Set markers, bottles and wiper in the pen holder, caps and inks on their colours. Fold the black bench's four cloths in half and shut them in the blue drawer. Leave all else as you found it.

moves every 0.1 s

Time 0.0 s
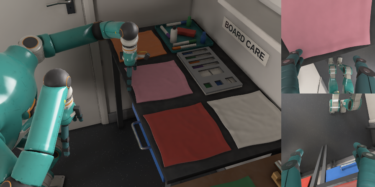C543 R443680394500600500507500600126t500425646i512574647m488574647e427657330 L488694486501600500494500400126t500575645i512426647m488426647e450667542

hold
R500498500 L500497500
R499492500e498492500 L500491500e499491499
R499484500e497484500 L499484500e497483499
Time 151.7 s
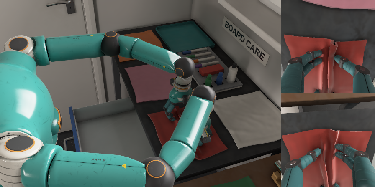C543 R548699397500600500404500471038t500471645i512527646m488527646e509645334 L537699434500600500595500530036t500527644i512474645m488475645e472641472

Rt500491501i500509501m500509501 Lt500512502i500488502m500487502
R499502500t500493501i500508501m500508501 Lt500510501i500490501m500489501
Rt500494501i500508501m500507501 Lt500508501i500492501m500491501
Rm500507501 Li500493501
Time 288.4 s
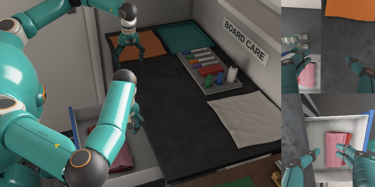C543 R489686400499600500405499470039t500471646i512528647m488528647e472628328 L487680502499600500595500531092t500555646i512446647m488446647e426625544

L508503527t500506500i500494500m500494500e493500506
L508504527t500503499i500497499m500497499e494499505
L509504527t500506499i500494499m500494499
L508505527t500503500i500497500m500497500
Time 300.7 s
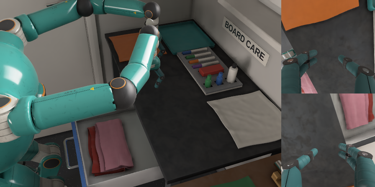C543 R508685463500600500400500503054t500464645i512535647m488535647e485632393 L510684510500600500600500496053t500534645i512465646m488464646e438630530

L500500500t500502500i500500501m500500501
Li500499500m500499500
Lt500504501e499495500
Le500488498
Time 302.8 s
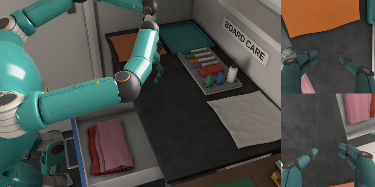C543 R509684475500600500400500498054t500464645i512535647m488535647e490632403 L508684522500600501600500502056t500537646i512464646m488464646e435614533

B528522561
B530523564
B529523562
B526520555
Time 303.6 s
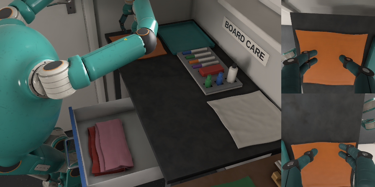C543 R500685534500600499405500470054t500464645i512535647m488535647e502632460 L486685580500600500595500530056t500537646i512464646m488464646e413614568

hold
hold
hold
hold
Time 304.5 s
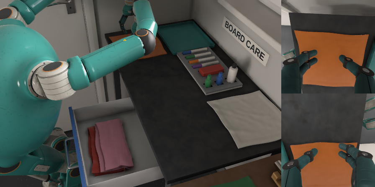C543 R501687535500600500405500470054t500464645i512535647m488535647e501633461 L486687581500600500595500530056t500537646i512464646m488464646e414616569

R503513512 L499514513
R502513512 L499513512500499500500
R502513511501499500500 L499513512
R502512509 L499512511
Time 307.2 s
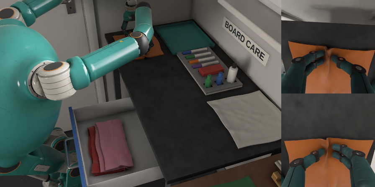C543 R502698542498600499405498469021t500481643i512519645m488519645e495640469 L485699589499600500595502531020t500518644i512482645m488481645e416625569

Rt500489503i500510502m500510502 Lt500512502i500489501m500490501
Rt500491502i500508502m500508502 Lt500510501i500491501m500492501
Ri500506501m500506501 Lt500509501i500493501m500493501
Rt500494501m500505501 Lt500508501i500495501
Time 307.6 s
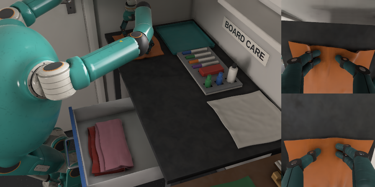C543 R502698542498600499405498469038t500472645i512527647m488527647e495640469 L485698589499600500595501531038t500528645i512472646m488473646e416625569

Rt500501500i500499500m500499500 Lt500498500i500501500m500501500
Rt500508499i500493499m500493499 Lt500488497i500509498m500509498
Rt500514496i500488497m500488497 Lt500479494i500516496m500516496
Rt500517494i500486496m500486496 Lt500477492i500518495m500518495
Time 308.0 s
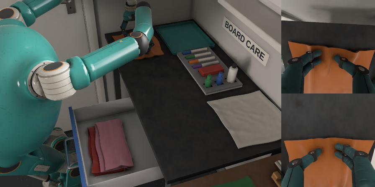C543 R502698542498600499405498469028t500478645i512524646m488523646e495640469 L485699589499600500595502531025t500519643i512478645m488478645e416625569

Rt500517494i500486496m500486496 Lt500483494i500515496m500515496
Rt500507498i500493499m500493499 L500500500t500493499i500508499m500508499
Rt500502501 Lt500499501i500503500m500503500
Rt500497503i500500502m500500502 Lt500505504i500498502m500498502
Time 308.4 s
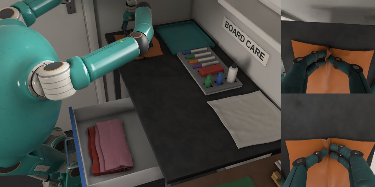C543 R502698542498600499405498469004t500491640i512512643m488511643e495640469 L485699589498600500595502531002t500507640i512488643m488489643e416625569

Rt500496503i500502502m500502502 Lt500512505i500493503m500492503
Rt500496503 Lt500514505i500491503m500491503
Lt500513504m500492503
Ri500502501m500502501 Lt500510503i500493502m500493502
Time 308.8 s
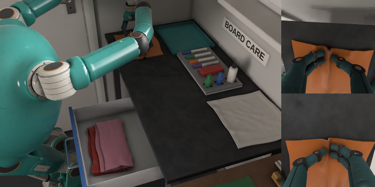C543 R502698542498600499405498469008t500488643i512513645m488512645e495640469 L485699589499600500595501531019t500518644i512483646m488483646e416625569

Rt500498501 Lt500509502i500494502m500494501
Ri500502501m500502501 Li500494502
Rt500497501i500502501m500502501 Lt500499500i500501500m500502500
Rt500496501i500503501m500504501 Lt500492498i500505499m500507499
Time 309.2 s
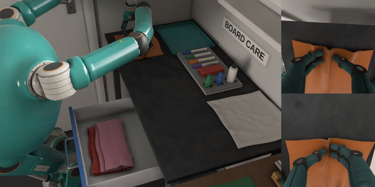C543 R502698542498600499405498469009t500487644i512514645m488513645e495640469 L485698589499600500595501531026t500522645i512480647m488479647e416625569

Rt500494501i500504501m500505501 Lt500485496i500510497m500512497
Ri500504501m500505501 Lt500482493i500513495m500514495
Rt500494501i500505501m500505501 Lt500489496i500510497m500509497
Rt500495502m500505501 Lt500497500i500504500m500504500
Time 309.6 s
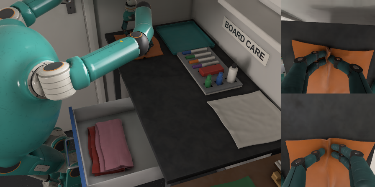C543 R502698542498600499405498469016t500483644i512516646m488516646e495640469 L485699589498600500595502531002t500508641i512489644m488490644e416625569

Rt500500501i500500501m500499500 Lt500500501i500502501m500501501
Rt500506499i500495499m500494499 Lt500503502i500499501m500498501
Rt500513495i500490497m500489497 Lt500507503i500496502m500495502
Rt500514494i500489496m500489496 Lt500508503i500495502m500494502
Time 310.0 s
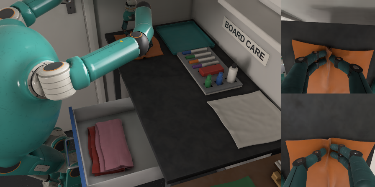C543 R502698542498600499405498469004t500490643i512512645m488511645e495640469 L485699589499600500595502531007t500512644i512488645m488488645e416625569

Rt500508497i500493498m500493498 Lt500508503i500494502m500494502
Rt500500501i500499500m500499500 Lt500507502m500494501
Lt500504502i500497502m500497502
Ri500499501 Lm500498501
Rt500505498i500495499m500495499 Lt500498500i500501500m500501500
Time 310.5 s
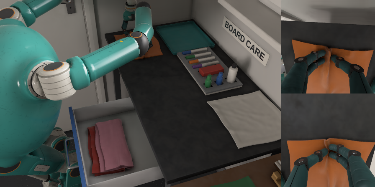C543 R502698542498600499405498469001t500491643i512510645m488509644e495640469 L485698589499600500595501531014t500515645i512486647m488485647e416625569

Rt500508497i500493498m500493498 Lt500488495i500509496m500509496
Lt500480491i500515494m500516494
Rt500507497 Li500515494
Rt500513494i500490496m500489496 Lt500485492i500514494m500513495
Rt500514493i500488495m500488495 Lt500484492i500514494
Rt500516491i500487494m500487494 Li500514494m500513495
Rt500517491i500486494m500486494 Li500514494
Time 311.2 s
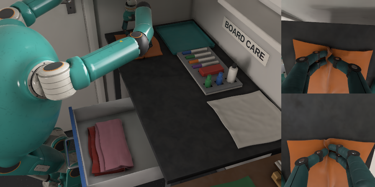C543 R502698542498600499405498469000t500492643i512508645m488508645e495640469 L485699589498600500595502531000t500508643i512491645m488492645e416625569

Lt500484491
Lt500483491i500515494m500513494
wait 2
R500500500t500515492i500488494m500488494
R500499500t500506497i500496498m500496498
R499498500t500495501i500505501m500505501
R498497500500500499500t500491503i500508502m500508502
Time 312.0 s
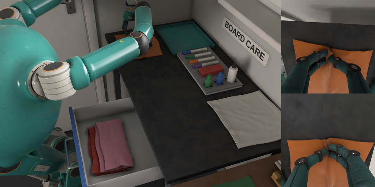C543 R502698542498600499405498469002t500490643i512510645m488510645e496640469 L485699589498600500595502531000t500508643i512491645m488492645e416625569

R498497499501500498500t500487503i500511502m500512502
R498497499t500491502i500507501m500507501
R498498499t500493500i500507500m500507500
R498499500t500497500i500503500m500503500
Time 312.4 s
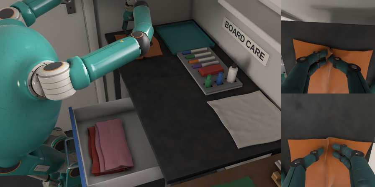C543 R501697542500600500405500469023t500479646i512519646m488519647e497639467 L485699589498600500595502531000t500508643i512491645m488492645e416625569

R498500500t500496500i500505500m500505500
R497500499t500497500m500504500
R497501499500500499500t500495500i500505500m500506500
R497501499t500497500m500503500
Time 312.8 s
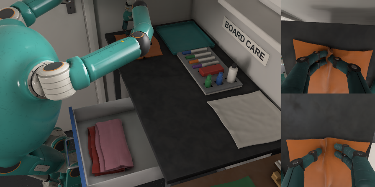C543 R500697542501600500405501469032t500475646i512524647m488524647e497639467 L485699589498600500595502531000t500508643i512491645m488492645e416625569

R498500499t500495500i500505500m500505500
R498500499
R498502500t500497500i500503500
R499504500t500498500i500502500m500502500
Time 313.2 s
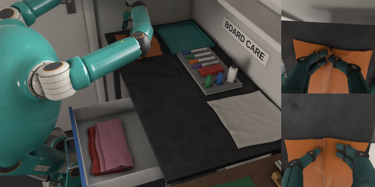C543 R499697541501600500405501469040t500471646i512528647m488528647e497639467 L485699589498600500595502531000t500508643i512491645m488492645e416625569

R500504500
R500504500
R500503500
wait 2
R501502500t500503500i500498500m500498500
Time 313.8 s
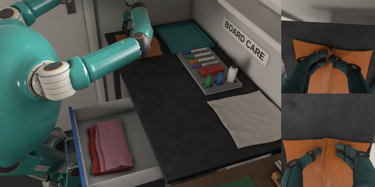C543 R499698541501600500405501469041t500470646i512528646m488528647e497640467 L485699589498600500595502531000t500508643i512491645m488492645e416625569

R502502501t500509498i500494499m500493499
R503502501t500517495i500487497m500487497
Rt500524491i500480494m500480494
R503502501t500520493i500481495m500482495
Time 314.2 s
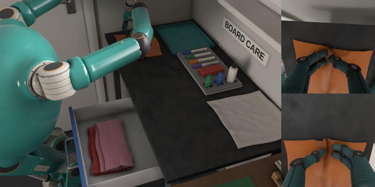C543 R500699541501600500405501469009t500489640i512515643m488514643e497640467 L485699589498600500595502531000t500508643i512491645m488492645e416625569

Ri500487497m500487497
R502500501t500504501i500494500m500495500
Rt500500502i500498501m500498501
R503500501t500497503i500500501m500500501
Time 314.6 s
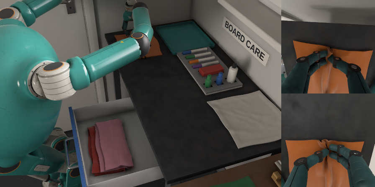C543 R500698542501600500405501469000t500493640i512511644m488510644e497640467 L485699589498600500595502531000t500508643i512491645m488492645e416625569

Ri500500501m500500501
R503501501500500501500t500495503i500501501m500501501
R503501501t500492504i500505502m500505502
R503501500t500497502i500501501m500501501
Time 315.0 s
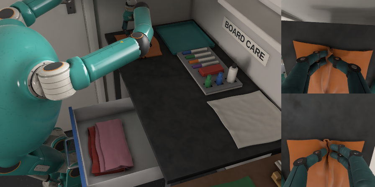C543 R501698542500600500405500469008t500487644i512513645m488513645e496640468 L485699589499600500595502531000t500508643i512491645m488492645e416625569

R503501500t500505498i500496499m500496499
Rt500514494i500490497m500490496
R502502501t500518491i500485494m500485494
Rt500515493
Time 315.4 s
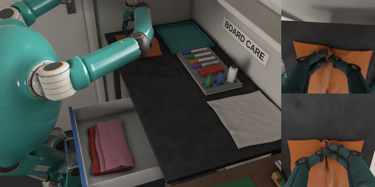C543 R502698542500600500405500469000t500495641i512510644m488509644e496640468 L485699589498600500595502531000t500508643i512491645m488492645e416625569

Ri500486495m500487495
Rt500513493
Rm500486494
Rt500514493i500486494
hold
Ri500486494m500486494
Ri500485494
Rt500514492m500485494
hold
Rt500515492
R502501500i500485493m500485493
R502500500 L500499500
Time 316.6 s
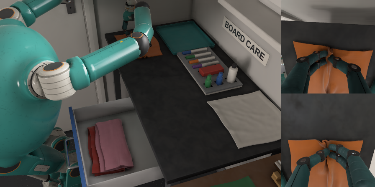C543 R502698542500600500405500469000t500496642i512509645m488508645e496640468 L485699589498600500595502531000t500508643i512491645m488492645e416625569

R501498500i500484493 L500497500
R501495500 L500495501
R500494501m500486494 L501493500
R500493501t500510495i500490496e499492501 L501492500500500499500
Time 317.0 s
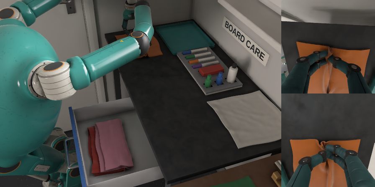C543 R502696542500600500405500469000t500502639i512502643m488501643e496639468 L485696589499600500595501531000t500507643i512492645m488492645e415624569

R499492500m500490496 L500493500
R500492500i500490496 L499493500
R500494500t500510494m500489495 L500493499
R500493500t500511494i500489495 L500493500
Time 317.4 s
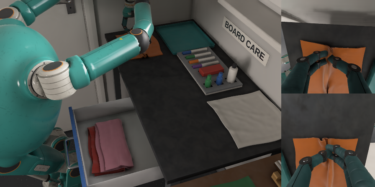C543 R502693542500600500405500469000t500502640i512501644m488501644e496636468 L485693588499600500595501531000t500507643i512492645m488492645e415622570

R500494500 L500494500500500499500
R499496500m500489494 L500496500
Rt500512493i500489494m500488494
Rt500509495i500491496m500490496
Rt500503498i500495498m500495498
Rt500501499i500497499m500497499
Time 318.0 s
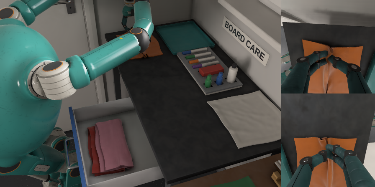C543 R502691542500600500405500469000t500502641i512502644m488501645e496635468 L485692589500600500595500530000t500507643i512492645m488492645e414621570

R500501500t500496501i500501500m500501500
R500502500t500485503i500511502m500511502
R500502500t500485504i500510503m500511503
R500502500t500481504i500515503m500515503
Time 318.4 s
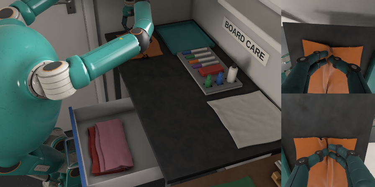C543 R502692542500600500405500469003t500490644i512510647m488510647e496636468 L485692589500600500595500531000t500507643i512492645m488492645e414621570

Rt500490502i500507501m500507501
R501502500t500491501i500509500m500509500
Rt500498501i500503500m500503500
R500502500t500494501i500507500m500507500
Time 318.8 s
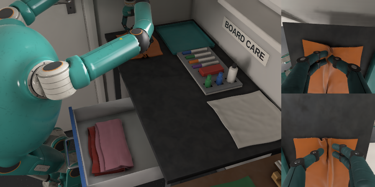C543 R502692542500600500405500469020t500481645i512518647m488518647e496636468 L485692589500600500595500530000t500507643i512492645m488492645e414621570

Rt500499500i500502500m500502500
R500502500t500494500i500506500m500506500
Rt500499500i500501499m500501499
R501502500t500494500i500506499m500506499
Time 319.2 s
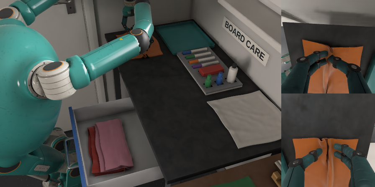C543 R502693542500600500405500469028t500477645i512522647m488522647e496637468 L485692589500600500595500530000t500507643i512492645m488492645e414621570

Rt500498500i500501500m500501500
R500502500t500494500i500506500m500506500
R500503500
R500505500
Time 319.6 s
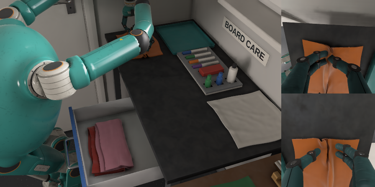C543 R502694542500600500405500469039t500471645i512527647m488527647e496637468 L485692589500600500595500530000t500507643i512492645m488492645e414621570

R500506500
R500506500
R500506500
R500506500
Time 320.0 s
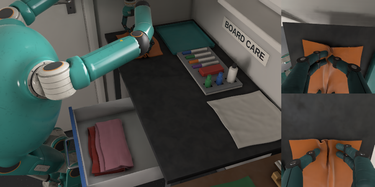C543 R502697542500600500405500469041t500470645i512528646m488528646e496639468 L485692589500600500595500530000t500507643i512492645m488492645e414621570

R500506500
R500505500
hold
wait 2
Rt500507498i500495499m500495499
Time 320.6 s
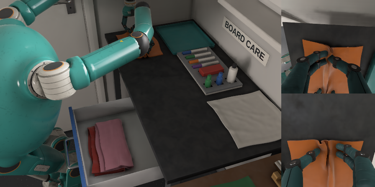C543 R502698542500600500405500469040t500470645i512528646m488528646e496639468 L485692589500600500595500530000t500507643i512492645m488492645e414621570

Rt500514496i500489498m500489498
Rt500519495i500486497m500486497
Rt500518494i500485496m500485496
Rt500511497i500489497m500489497
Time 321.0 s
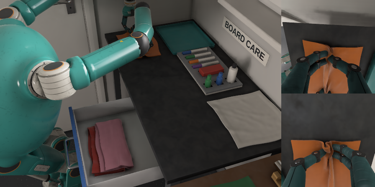C543 R502699542500600500405500469010t500488640i512516644m488515643e496640468 L485692589500600500595500530000t500507643i512492645m488492645e414621570

Rt500504499i500494499m500494499
Rt500499502i500499501m500499501
Rt500494503i500503502m500503502
Rt500491504i500506503m500506503
Rt500494503i500504502m500504502
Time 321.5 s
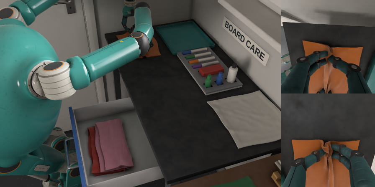C543 R502698542500600500405500469014t500484643i512516645m488516645e496640468 L485692589500600500595500530000t500507643i512492645m488492645e414621570

Rt500501501i500501501m500501501
Rt500506498i500497499m500497499
Rt500508498i500495499m500495499
Rt500509497i500494499m500494499
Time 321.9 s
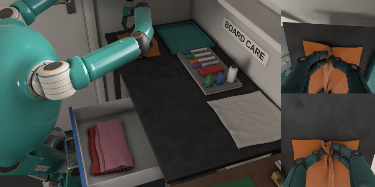C543 R502698542500600500405500469011t500486644i512515645m488515645e496640468 L485692589500600500595500531000t500507643i512492645m488492645e414621570

Rt500512495i500491497m500491497
Rt500514494i500488496m500488496
Rt500514494i500488496m500488496
Rt500515493i500488496m500488496
Rt500516492i500487495m500487495
Rt500517492i500487495m500486495
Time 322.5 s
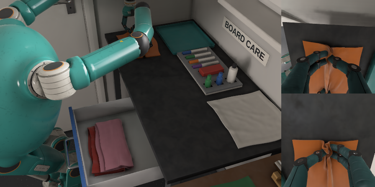C543 R502698542500600500405500469004t500490643i512511645m488511645e496640468 L485692589500600500595500530000t500507643i512492645m488492645e414621570

Ri500487495
hold
Rt500517491i500486494m500486494
Rt500518491
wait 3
R500498500m500485494 L500498500
R500495500 L500496500
R500492500 L500494500
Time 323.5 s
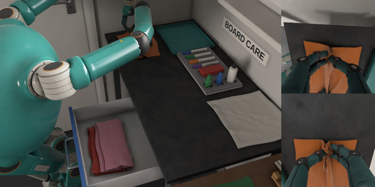C543 R502697542500600500405500469003t500490643i512511645m488511645e496639468 L485690588500600500595500530000t500507643i512492645m488492645e414620570

R500490500 L500493500
R500489500 L500492500
R500489500 L500492500
R499488500 L500491500
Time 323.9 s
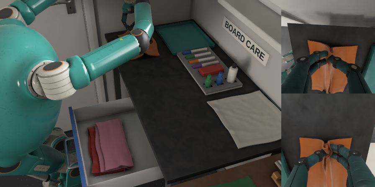C543 R502692542500600500405500469003t500490643i512511645m488511645e496637468 L485687588500600500595500531000t500507643i512492645m488492645e413619570

R499487500 L500489500
R499484500 L499485500
R499481500 L499481499
R499479499 L499480499
